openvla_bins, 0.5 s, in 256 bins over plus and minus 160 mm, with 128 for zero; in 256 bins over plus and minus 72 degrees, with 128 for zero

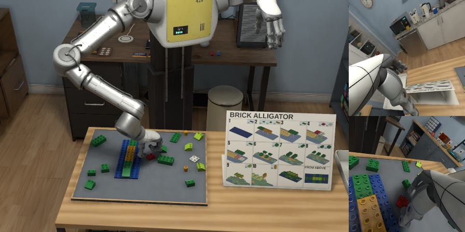R -101 158 1818, 0 81 58, 83 -32 46, 25, tips 15 22 122, 17 79 124, 7 47 80, -11 44 72. L 321 -280 1539, -1 81 59, -36 -55 76, 104, tips 9 10 133, 25 -112 135, 6 -113 135, -11 -113 131. Base. Camera 1222, 1 -81 -58

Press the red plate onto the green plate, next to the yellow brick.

127 139 136 128 128 128 60 128 128 128 128 128 128 128 128 128 128 128 128 128 128 128 128 128 128 255 128 128 128 128 128 128 128 128 128 128 128 128 128 128 128
